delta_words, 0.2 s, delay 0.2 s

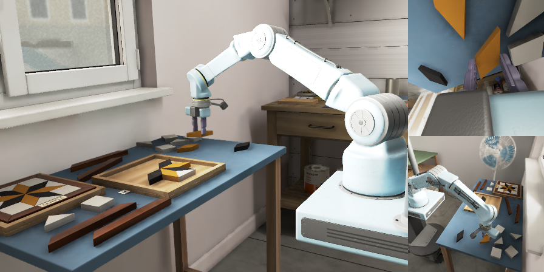R -19 310 1489, -1 100 0, -62 0 79, 38. Camera 1146, -1 22 98, 100 4 0

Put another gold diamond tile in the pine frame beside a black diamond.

R left 38 up 10 near 76 cw 17 close 4
